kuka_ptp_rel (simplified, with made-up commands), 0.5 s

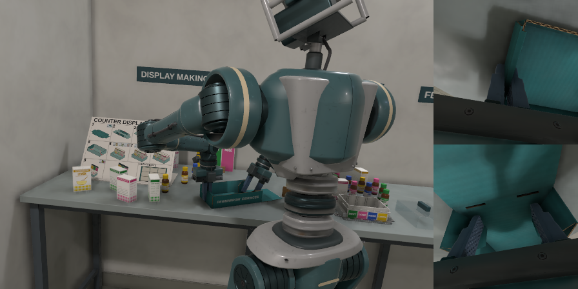R joints 74 42 -106 89 -81 45 -50, 465 -134 23, 0 43 -90, -100 1 0, 70. L joints 66 20 -91 82 69 -78 63, 467 61 24, 0 -1 -100, -1 -100 1, 6. Torso joints 494. Base. Camera -551 519 482, 88 -42 -21, -42 -91 7

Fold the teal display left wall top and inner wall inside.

R: PTP_REL {A1 6.97, A2 3.20, A3 -3.27, A4 3.99, A5 -5.33, A6 8.50, A7 4.70}
R: GRIP(19.9)
L: PTP_REL {A1 -0.01, A2 -0.01, A3 0.00, A4 -0.05, A5 0.01, A6 0.02, A7 -0.04}
L: GRIP(6.4)
